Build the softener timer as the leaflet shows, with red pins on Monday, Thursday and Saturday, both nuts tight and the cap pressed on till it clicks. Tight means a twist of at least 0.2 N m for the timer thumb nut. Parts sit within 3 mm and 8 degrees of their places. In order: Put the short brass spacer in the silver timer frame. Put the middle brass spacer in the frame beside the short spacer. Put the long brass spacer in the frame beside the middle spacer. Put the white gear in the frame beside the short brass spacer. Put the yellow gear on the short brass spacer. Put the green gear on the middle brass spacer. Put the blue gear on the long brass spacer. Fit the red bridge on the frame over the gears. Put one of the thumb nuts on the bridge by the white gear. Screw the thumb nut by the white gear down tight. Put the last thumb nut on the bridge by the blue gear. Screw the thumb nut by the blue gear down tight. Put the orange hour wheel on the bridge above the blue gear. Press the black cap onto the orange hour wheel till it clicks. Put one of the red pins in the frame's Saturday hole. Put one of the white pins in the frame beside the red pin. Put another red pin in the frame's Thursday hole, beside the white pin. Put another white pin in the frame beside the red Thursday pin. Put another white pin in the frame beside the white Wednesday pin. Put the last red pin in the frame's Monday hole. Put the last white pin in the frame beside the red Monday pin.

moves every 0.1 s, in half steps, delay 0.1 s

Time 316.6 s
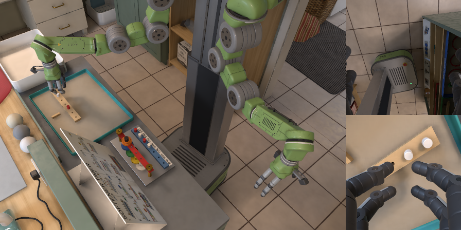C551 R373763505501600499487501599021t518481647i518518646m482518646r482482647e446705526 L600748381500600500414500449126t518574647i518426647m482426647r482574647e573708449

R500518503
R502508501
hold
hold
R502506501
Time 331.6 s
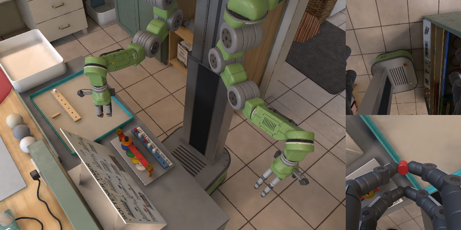C551 R439747455499600500487500599008t518488646i518512647m482506646r482495646e477705519 L601749381500600500414500449126t518574647i518426647m482426647r482574647e573708449

R616498432
R616500432
R616504432
R615508430
R613516432
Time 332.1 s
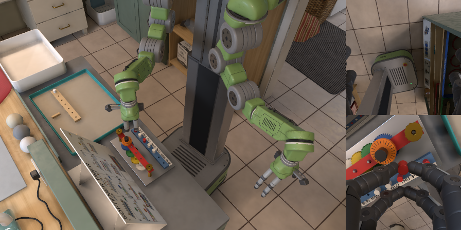C551 R468748437499600501487499599008t518488646i518512647m482506646r482495646e483706510 L601749380500600500414500449126t518574647i518426647m482426647r482574647e573708449

R612522433
R603532439
R589542446
R566552463
R542556480
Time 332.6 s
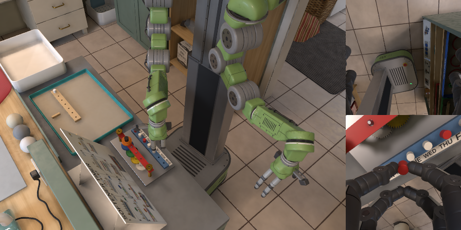C551 R494756421500600501487499599008t518488646i518512647m482506646r482495646e491709497 L601749380500600500414500449126t518574647i518426647m482426647r482574647e573708449

R519548492
R506534499
R500518503
hold
hold
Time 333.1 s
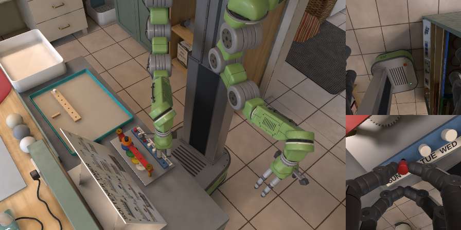C551 R497765419500600500487500599008t518488646i518512647m482506646r482495646e493714495 L601749381500600500414500449126t518574647i518426647m482426647r482574647e572708449

R499498502
hold
hold
hold
R498498503
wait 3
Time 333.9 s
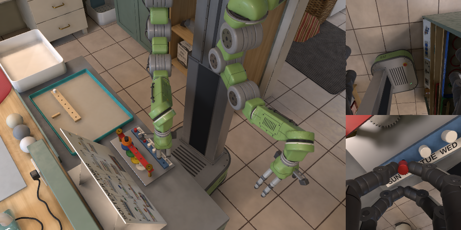C551 R497765419500600500487500599008t518488646i518512647m482506646r482495646e493714495 L601749380500600500414500449126t518574647i518426647m482426647r482574647e573708449

hold
R502500504
R502502504
R502508504
R500510503
R500510503
R500510503
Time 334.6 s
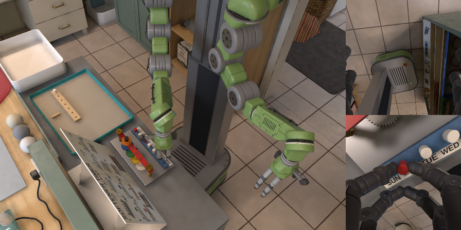C551 R497767419500600500487500599008t518488646i518512647m482506646r482495646e493715496 L601749381500600500414500449126t518574647i518426647m482426647r482574647e573708449

R500510503
R499508502
hold
R499500504
hold
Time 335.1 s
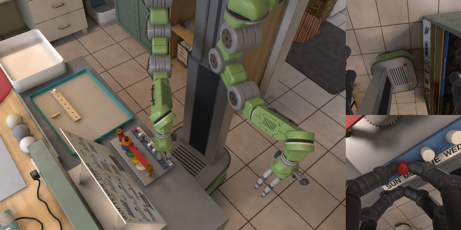C551 R497769419500600500487500599008t518488646i518512647m482506646r482495646e493716496 L601749381500600500414500449126t518574647i518426647m482426647r482574647e573708449

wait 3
R500500503
hold
hold
Rt500506498i500491497m500493497r500507497
R500498503t499500500i500499500m500499500r500501500
Rt500499500i500501500m500501500r500499500
R500496503t500498500i500502500m500502500r500498500
R500482503i500502499m500502499r500498499
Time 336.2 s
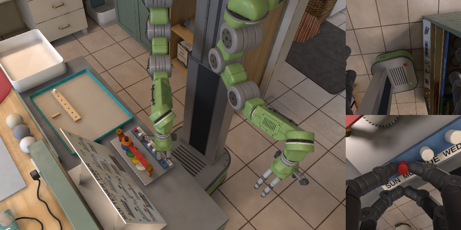C551 R497769419500600500487500599011t518486647i518513647m482507646r482494646e493716496 L601749380500600500414500449126t518574647i518426647m482426647r482574647e573708449

R496462505t500498500i500503500m500503500r500497500
R480438512t500495500i500505500m500509500r500490500
R457424525i500504500r500490501
R428428542t500498500i500502500m500507501
R404440556
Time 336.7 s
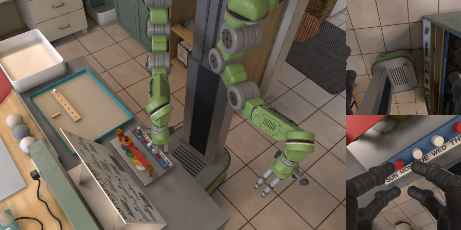C551 R493758421500600499487501599021t518482647i518518647m482515646r482486646e491712497 L601749380500600500414500449126t518574647i518426647m482426647r482574647e573708449

R389454565r500498500
R384464568m500501500
R380476570e469472545
R381482571
R383488573
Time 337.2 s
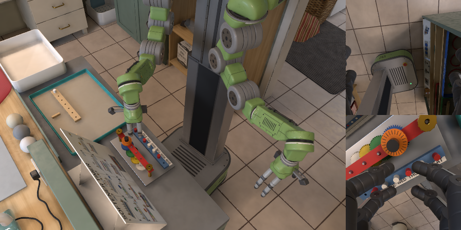C551 R466747437501600499487501599021t518482647i518519647m482518647r482482647e483706509 L601749381500600500414500449126t518574647i518426647m482426647r482574647e573708449

R382494574
R380496576
R381498579
R383502578e469502516
R383504578
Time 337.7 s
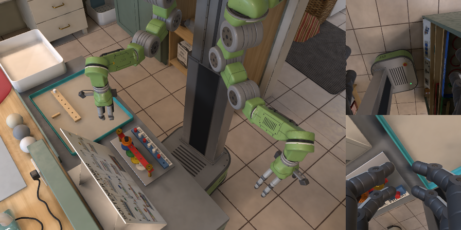C551 R436745455501600499487501599021t518482647i518519647m482518646r482482647e476703517 L601749381500600500414500449126t518574647i518426647m482426647r482574647e573708449

R385506580
R385508582
R387512584
R387514586
R390518586
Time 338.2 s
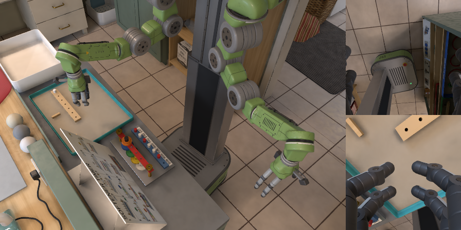C551 R407747475501600500487501599021t518482647i518519647m482518646r482482647e466703520 L601749381500600500414500449126t518574647i518426647m482426647r482574647e573708449

R393522589500500503500
R396526591
R401530592
R411536592
R423542587
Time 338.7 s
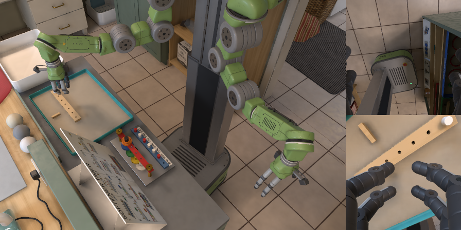C551 R380753497501600500487500599021t518482647i518519647m482518646r482482647e450702524 L601749381500600500414500449126t518574647i518426647m482426647r482574647e573708449

R447550570
R467552551
R486546527
R497534510
R502518501
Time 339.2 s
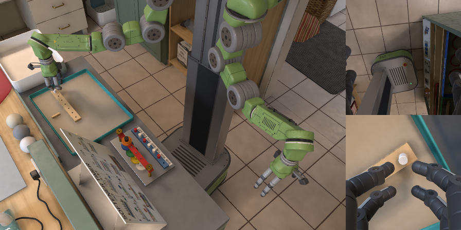C551 R367764512501600500487500599021t518482647i518519647m482518646r482482647e442704528 L600748381500600500414500449126t518574647i518426647m482426647r482574647e573708449

hold
hold
hold
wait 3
R503498500
hold
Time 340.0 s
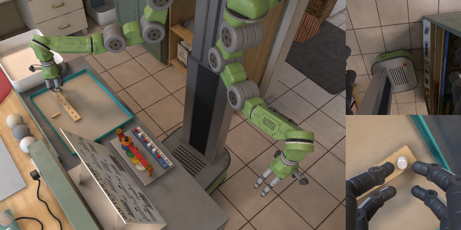C551 R367767512500600500487500599021t518482647i518519647m482518646r482482647e442706529 L601749381500600500414500449126t518574647i518426647m482426647r482574647e573708449

hold
hold
R502508501e500514500
R502516501e500518500
R502520501e500514500
